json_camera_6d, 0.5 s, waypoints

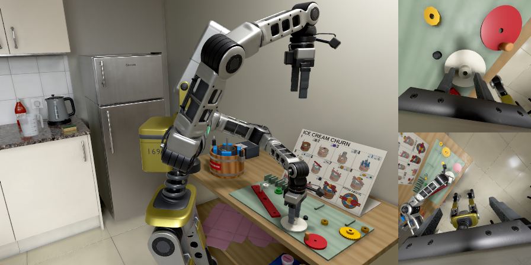R 295 -124 825, 2 95 30, -13 30 -95, 110. L 380 340 1113, 2 95 30, -65 24 -72, 44. Base. Camera 712, -2 -95 -30
{"right": {"position": [0.295, -0.124, 0.825], "rotation": [0.992, 0.015, -0.127, -0.125, 0.302, -0.945], "gripper": 0.110}, "left": {"position": [0.380, 0.340, 1.113], "rotation": [0.761, 0.178, -0.623, -0.648, 0.242, -0.722], "gripper": 0.044}, "base": [0.000, 0.000, 0.000]}

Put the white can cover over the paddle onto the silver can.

{"right": {"position": [0.295, -0.124, 0.825], "rotation": [0.992, 0.015, -0.127, -0.125, 0.302, -0.945], "gripper": 0.110}, "left": {"position": [0.380, 0.352, 1.116], "rotation": [0.761, 0.177, -0.624, -0.648, 0.241, -0.722], "gripper": 0.044}, "base": [0.000, 0.000, 0.000]}
